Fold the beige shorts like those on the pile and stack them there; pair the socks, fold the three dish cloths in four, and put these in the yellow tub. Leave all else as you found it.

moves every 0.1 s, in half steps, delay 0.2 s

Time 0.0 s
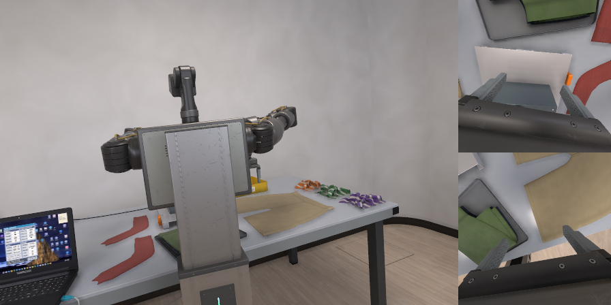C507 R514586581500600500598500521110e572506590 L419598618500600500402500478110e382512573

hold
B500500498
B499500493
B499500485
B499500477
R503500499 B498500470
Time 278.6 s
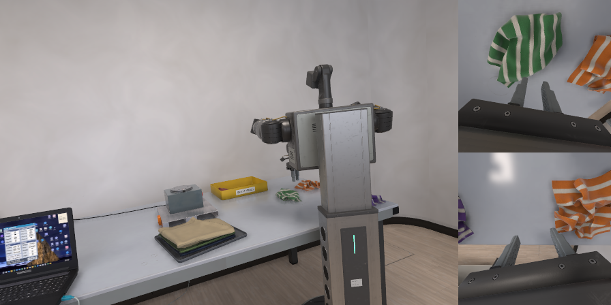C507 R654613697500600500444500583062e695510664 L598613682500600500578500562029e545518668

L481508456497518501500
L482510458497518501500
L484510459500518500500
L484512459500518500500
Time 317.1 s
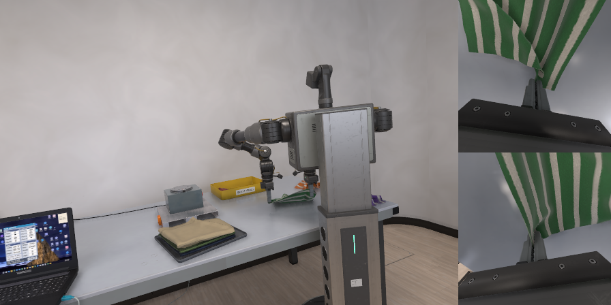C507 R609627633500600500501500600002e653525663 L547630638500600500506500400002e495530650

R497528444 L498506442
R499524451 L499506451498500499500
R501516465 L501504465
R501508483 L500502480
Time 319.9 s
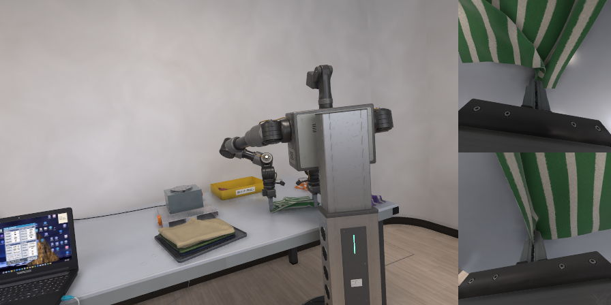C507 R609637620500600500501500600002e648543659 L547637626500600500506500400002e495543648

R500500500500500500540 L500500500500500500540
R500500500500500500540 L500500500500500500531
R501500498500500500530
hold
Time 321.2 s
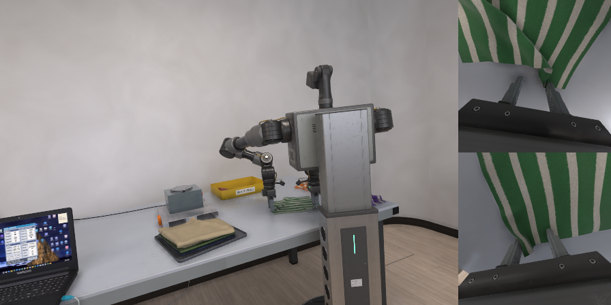C507 R609637619500600500501500600048e648543659 L547637626500600500506500400048e495543648

R503468497 L497452503500504500500
R504452502 L497450505500504500500e503448512
R504440511 L500452509500504500500e524414529
R504440515501500498500 L500456513500506500500e560366546
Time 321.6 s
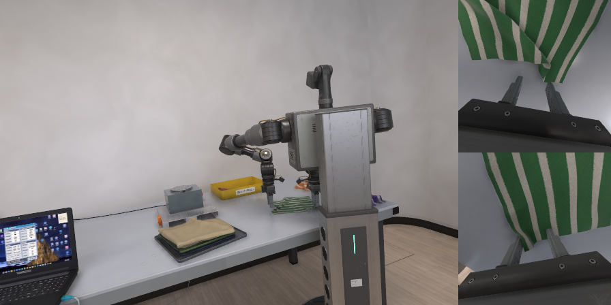C507 R610634618500600500501500600048e647540659 L546630626500600500505500400048e495537649

R504446520 L498460519e574352541
R504454529e514440509 L495462524e552384517
R502460538e519432511 L498464523498502499500
R500466548e527440508 L498468523498504499500e489460486
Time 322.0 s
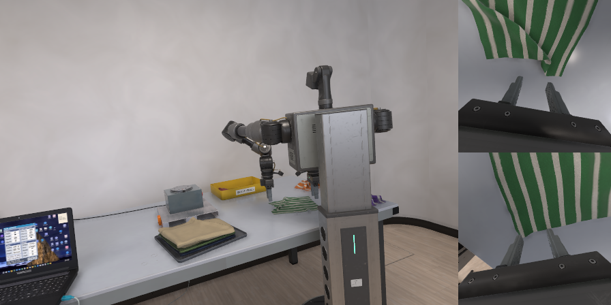C507 R610622621500600500501500600048e648530661 L546622628500600501502501400048e504515656

R500470553e533456509 L499472526500504500500e483478485
R502478547 L502480523e481488489
R503486537 L505488518500502500500e485500491
R501492521 L502494510
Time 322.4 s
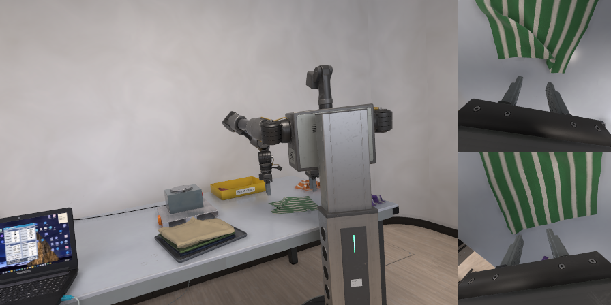C507 R610615630501600500501500600048e653518663 L545615633500600500500500400048e504504654

hold
hold
hold
hold
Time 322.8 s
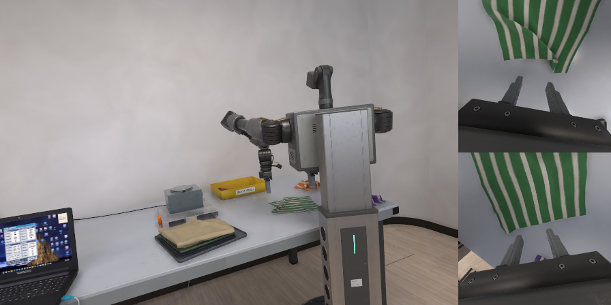C507 R611613635500600500501500600048e656516663 L546613636500600500499500400048e502504653

hold
hold
R501500498
hold
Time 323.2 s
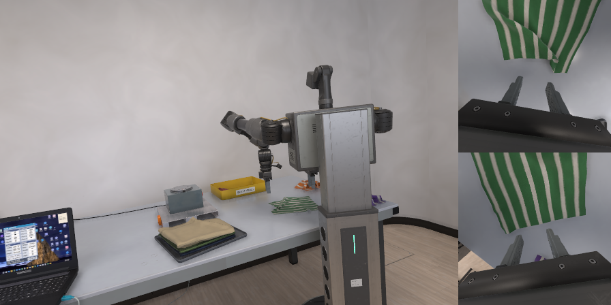C507 R611613635500600500501500600048e656516663 L546613636500600500499500400048e502504653

R502500501
hold
hold
hold
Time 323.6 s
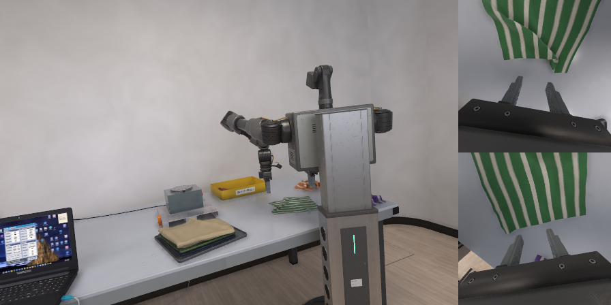C507 R611613635501600500501500600048e656516663 L546613636500600500499500400048e502504653

R500508504 L508506510500496500500e498512504
R502514510 L516514523500490500500e497530505
R503524517 L523524535500484500500e498548508
R506532520 L525532540500480500500e498556508
R504540520499498502500 L525538540500478500500e505566509
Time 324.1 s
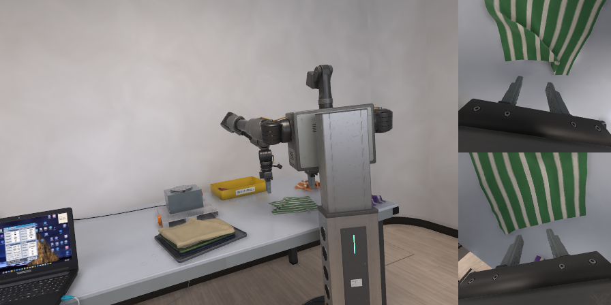C507 R611614636500600500501500600048e657517664 L547614638500600500502500400048e502506653

R503542517 L523540537500476500500e505566509
R501544512 L519542531500480500500
R502546510 L514546526502484501500e506554505
R502552505 L513552519502488501500e513552506
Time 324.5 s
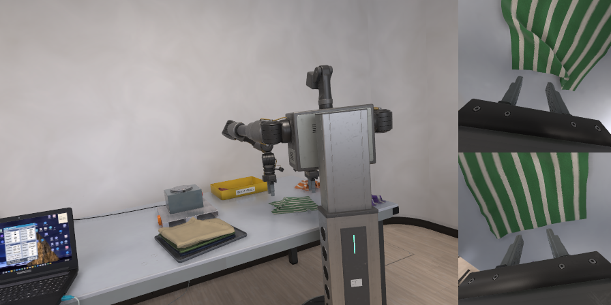C507 R612622640500600499500501600048e659523664 L552622646500600500517500401048e502518655

R500552504 L510554516500492500500
R501546503 L508546512500494500500
R502534501 L503534508
R500516500 L501516503
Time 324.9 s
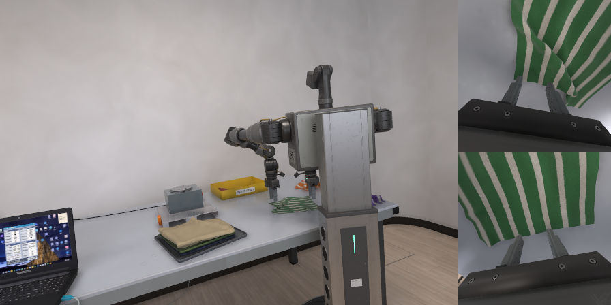C507 R612632641500600500500500600048e659531664 L555632650500600500526500403048e504528656

hold
R500500500 L500500500
hold
hold
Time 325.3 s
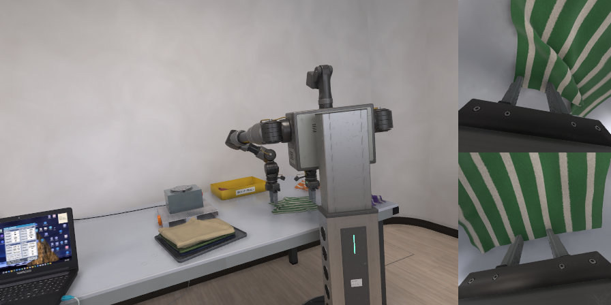C507 R612636642500600500500500600048e659535663 L555636651499600500527500404048e505532656

hold
R501502498 L500502500
hold
R500504500 L500504500
hold
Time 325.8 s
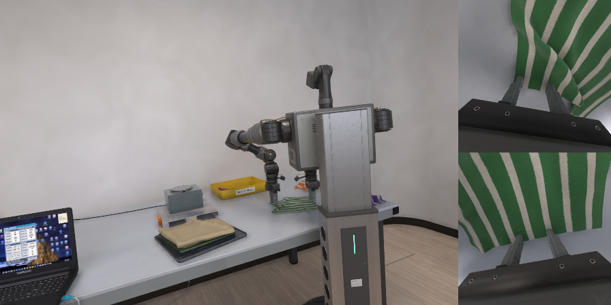C507 R612637642500600500500500600048e659535663 L555637651500600500527500404048e505532656

R500504500 L501504498
L501504498
R501504498
L500502500
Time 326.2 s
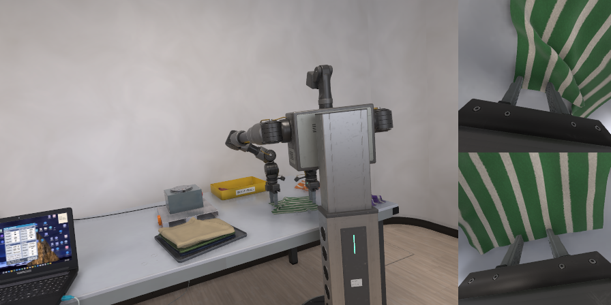C507 R612638642500600500500500600048e659536663 L555637651500600500527500404048e505533656

hold
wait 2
R500500500 L499500502500502500500
R500502500 L497502507500504500500
L492502516501508498500
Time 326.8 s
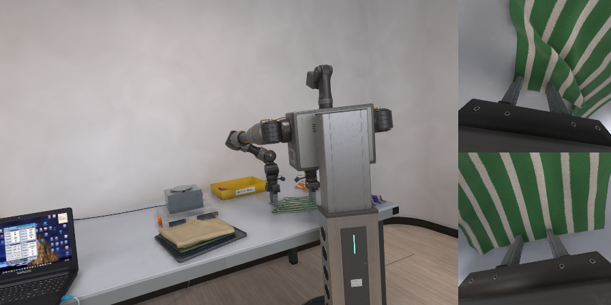C507 R612638642500600500500500600048e659536663 L555638651500600500527500404048e505533656

R500502500 L490504522501514498500
R500502500 L488502525500516500500
R500504500 L490502526500516500500
R500504500 L489504528500516500500
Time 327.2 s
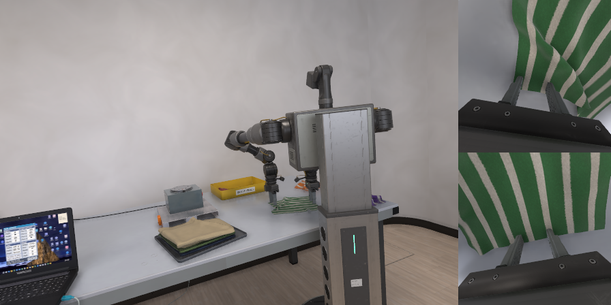C507 R612638642500600500500500600048e659536663 L554638654500600500522500402048e504533655

R500504500 L490502526500516500500
L489502528500516500500
L491502529500516500500
R500502500 L492502527500514500500
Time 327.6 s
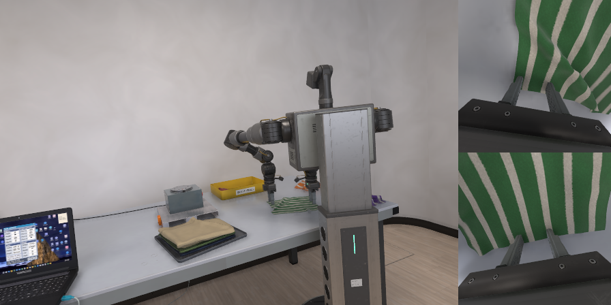C507 R612638642500600500500500600048e659537663 L552638659500600500510500401048e503532655

L495502520502510501500
L497502512500506500500
L499502506500504500500
hold
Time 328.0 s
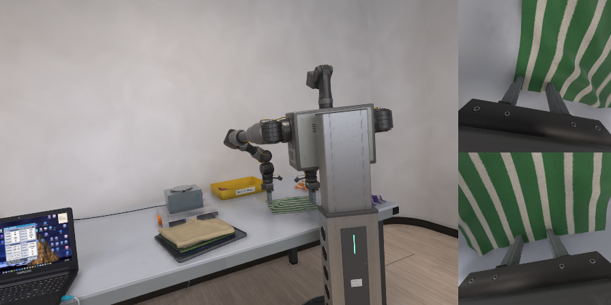C507 R612638642500600500500500600048e659537663 L550638664500600500501500400048e503531655

hold
hold
L501488498
L501476494
L499468482
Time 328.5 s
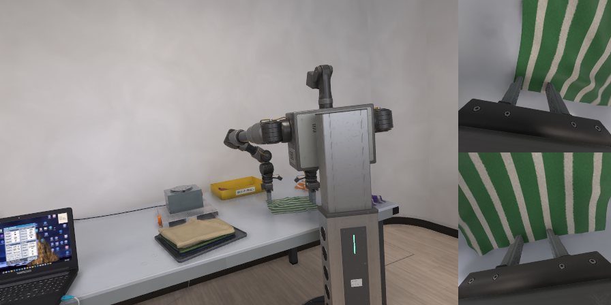C507 R612638642500600500500500600048e659537663 L550638665500600500499500400048e503531655

L498472466
L497478450
L495486440
L492496437
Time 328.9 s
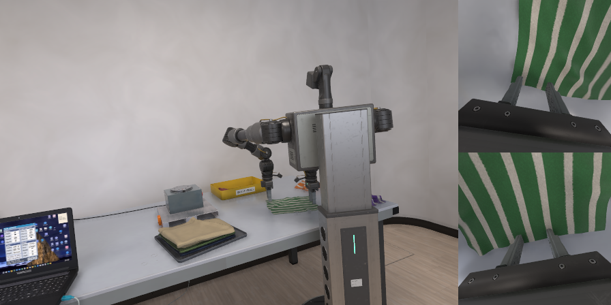C507 R612638642500600500500500600048e659537663 L550633661500600500499500400048e501527654

L493504435
L494512442
L497518454e488538488
L498524471
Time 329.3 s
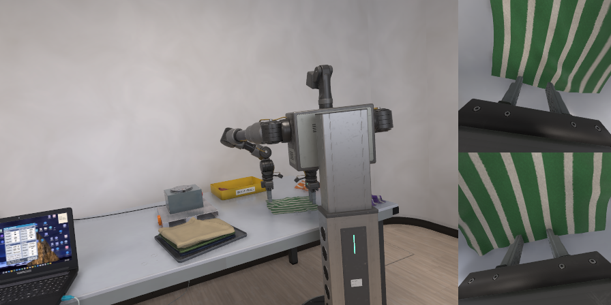C507 R612638642500600500500500600048e659537663 L549632649500600500499500400048e498528652

L500526485
L500518496
hold
hold
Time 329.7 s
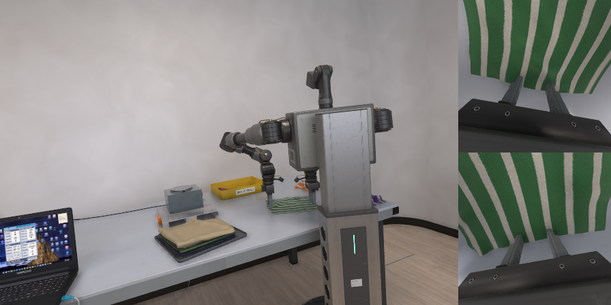C507 R612638642500600500500500600048e659537663 L548636642500600500499500400048e496535650

L500500500
hold
L500502500
R500504500 L498506499
L496510498
L495510497
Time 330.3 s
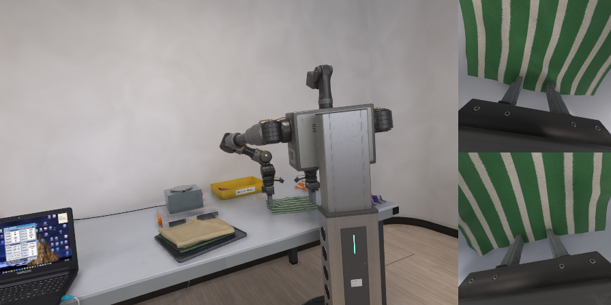C507 R612638642500600500500500600048e659537663 L548637642500600500499500400048e496536650

R500506500 L496508498
L498508499
hold
L498506499
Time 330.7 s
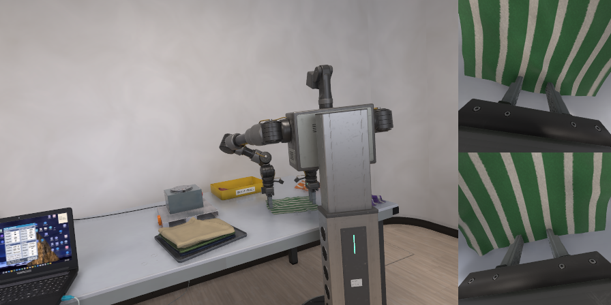C507 R612638642500600500500500600048e659537663 L548638642500600500499500400048e495537650

hold
hold
R500504500
L498504499
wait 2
R500504500500500500490 L498504499500500500490
R500504500500500500490 L498506499500500500490
R500506500500500500490 L498506499500500500490
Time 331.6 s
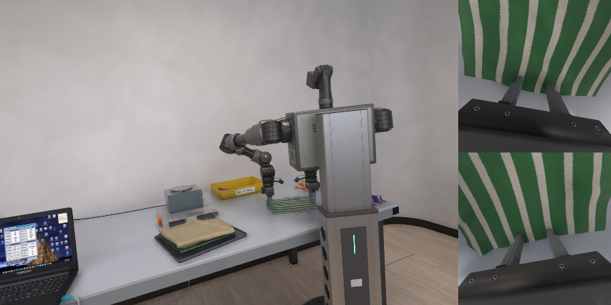C507 R612638642500600500500500600048e659537663 L548638642500600500499500400048e496537650

R500506500500500500490
R500506500500500500490 L500504500500500500490
R502504501500500500490 L500504500498500499490
R502506501500500500490 L499506502500500500490
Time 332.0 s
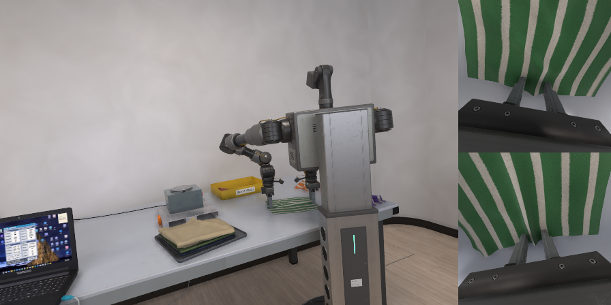C507 R612638641500600500500500600028e659537663 L547638642500600500499500400031e495537650

R500506500500500500490 L499506502500500500490
R500504500500500500490 L498506499500500500491
R500506500498500499491 L498504499500500500491
R502506501498500499493 L500504500500500500495
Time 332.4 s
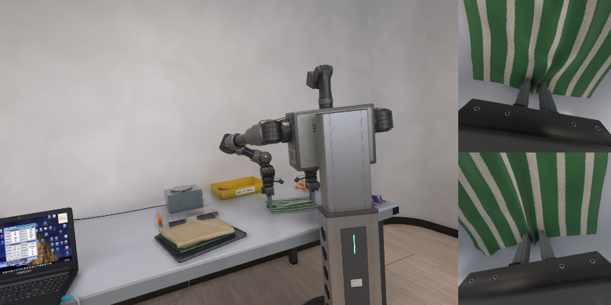C507 R612638641499600500500500600014e659537663 L547638642500600500499500400012e495537650

R502506501500500500495 L500506500
hold
hold
hold
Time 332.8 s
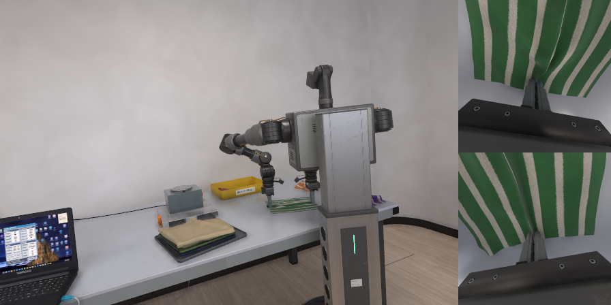C507 R612638641499600500500500600003e659537663 L547638641500600500499500400003e495537650

hold
hold
L499504502
R501504503
L499506502
R501506503
hold
hold
hold
hold
hold
hold
L499504502
hold
L499506502
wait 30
R502492501 L499490502
R502476501 L499474502
R501456503500502500500 L501456503
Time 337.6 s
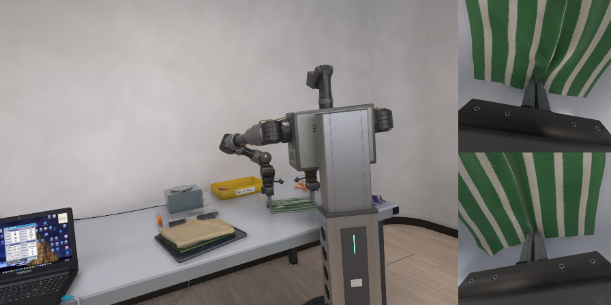C507 R612638641499600500500500600003e659537663 L547638642500600500499500400003e495537649

R501442503 L501442503
R504436502 L500436504
R503436503501500498500 L499436506497500501500
R500436509 L498436510
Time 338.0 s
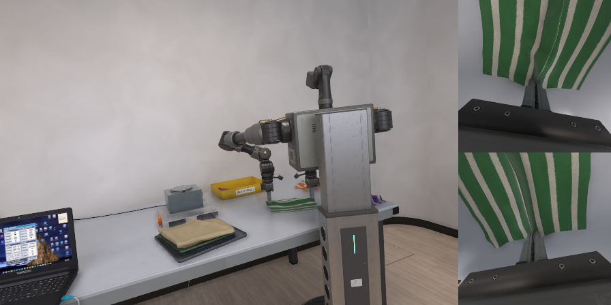C507 R612631642500600500501500600003e660531664 L547631642500600500499500400003e494531650

R499438511e505442503 L499436513e498442499
R502438514 L500438515500500500500e497440497
R501438516 L501440518
R501438521 L500438520
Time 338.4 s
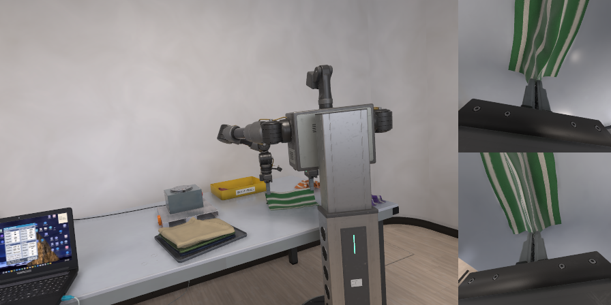C507 R612618643500600500501500600003e661520665 L547618644500600499499499400003e493520650

R501442521 L501440521
R501454518 L501452518
R500468513 L500468513
R501482507 L500484509
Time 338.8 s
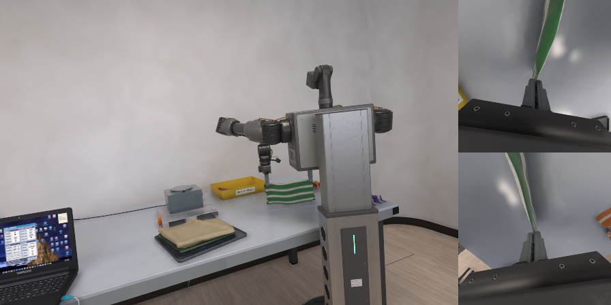C507 R613605647500600501501499600003e664510664 L547605648500600500499500400003e493509648

hold
R500500500 L500500500
hold
hold
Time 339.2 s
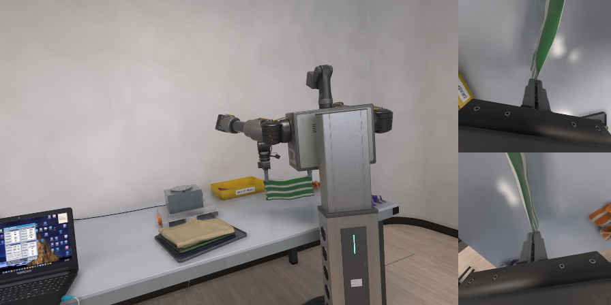C507 R613601649500600500501500600003e665507664 L547601650500600500499500400003e492506647

hold
hold
hold
hold
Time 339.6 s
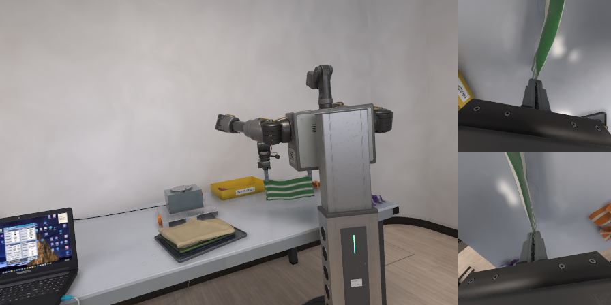C507 R613601649500600500501500600003e665507664 L547601650500600499499499400003e492506647

hold
hold
hold
hold
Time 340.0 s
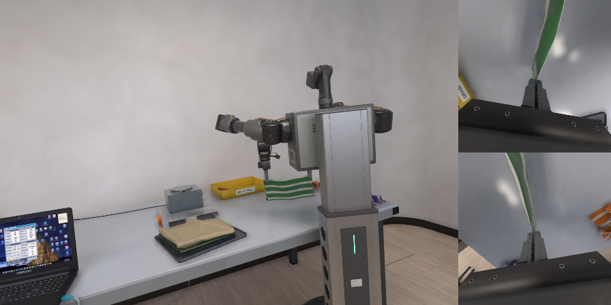C507 R613601649500600500501500600003e665507664 L547601650500600499499499400003e492506647

hold
hold
hold
B500500508
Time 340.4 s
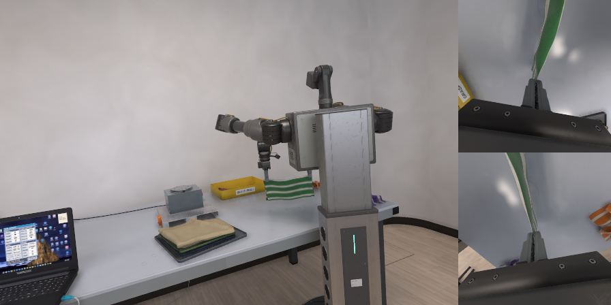C507 R613601649500600500501500600003e665507664 L547601650500600499499499400003e492506647

B501500523
L498500499 B501500542
B502500555
R495500497 L495500497 B502500564
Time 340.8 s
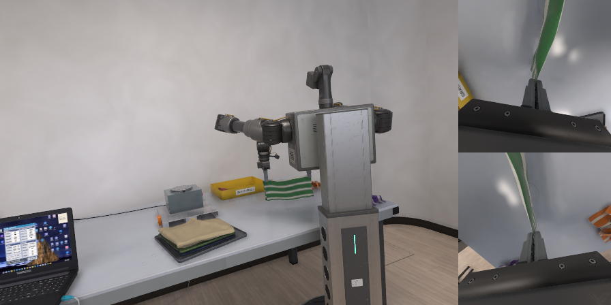C507 R611601649500600500498500600003e662507666 L545601648500600499502499400003e490506644

R496500498 B502500568
B501500566
B501500557
B500500545
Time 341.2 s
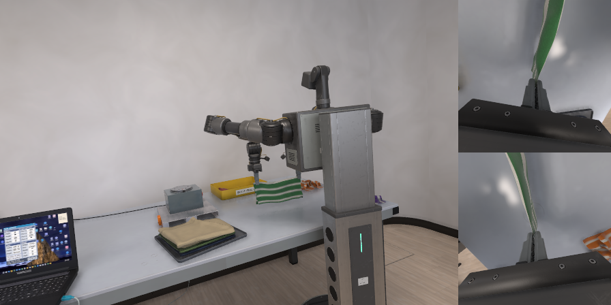C507 R593601648500600500481500598003e642507673 L528601635500600499520499402003e476506621

B500500529
L504500502 B502500514
R504500502 B510500513
L503500503 B520501520
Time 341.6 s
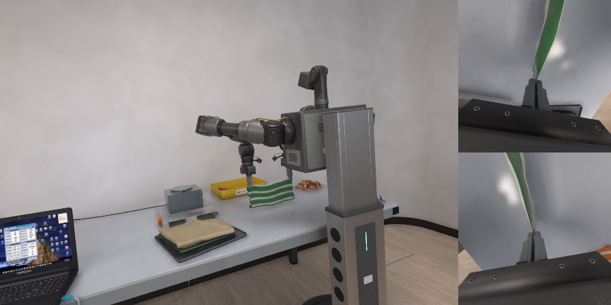C507 R581601644500600501468500595003e625507676 L518601623500600500533500405003e468506602

B524501523
R494502504498500499500 B516500510
hold
hold
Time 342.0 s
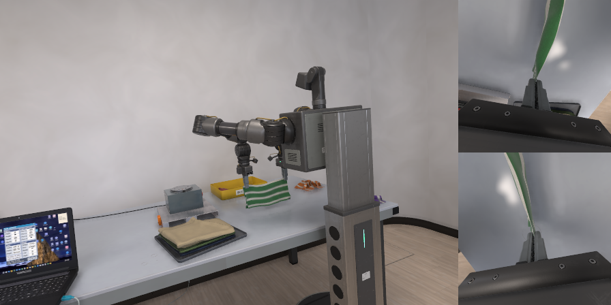C507 R573601648500600501461499592003e615507683 L512600623500600500539500408003e463506599

hold
hold
hold
hold
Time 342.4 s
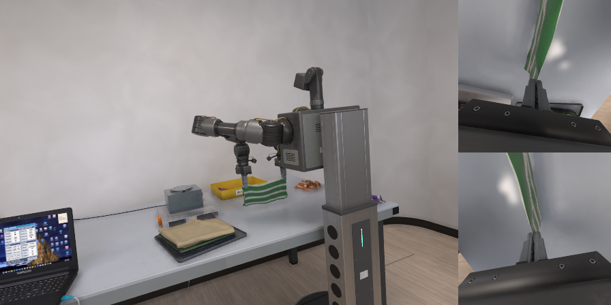C507 R574601650500600500462500592003e616507685 L513600625500600500538500408003e463506601

hold
hold
hold
hold
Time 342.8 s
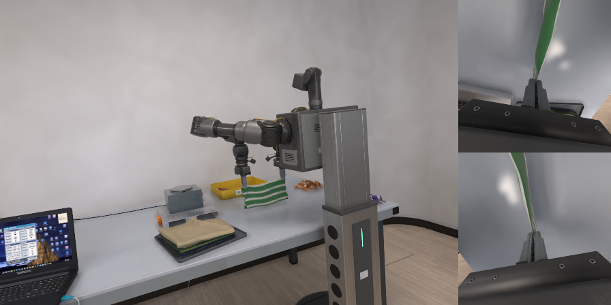C507 R572601650500600500462500592003e615507685 L511601625500600499539499408003e462506601

hold
hold
hold
hold
